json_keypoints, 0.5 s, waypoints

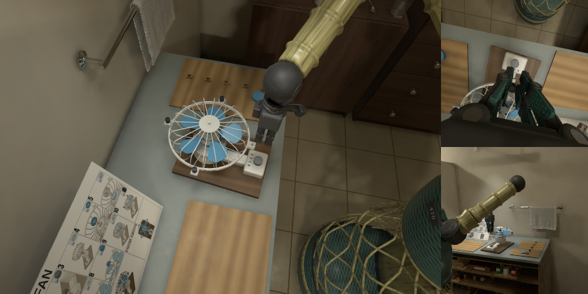R 636 -169 216, 0 0 -100, 13 99 0, 15. Base. Camera 721 311 939, 5 -50 -86, -99 -16 4
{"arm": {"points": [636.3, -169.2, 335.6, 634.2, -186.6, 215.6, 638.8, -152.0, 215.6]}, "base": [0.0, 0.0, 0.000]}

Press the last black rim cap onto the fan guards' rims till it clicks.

{"arm": {"points": [635.9, -170.2, 316.1, 634.9, -179.6, 196.1, 637.6, -159.8, 196.2]}, "base": [0.1, 0.0, 0.001]}
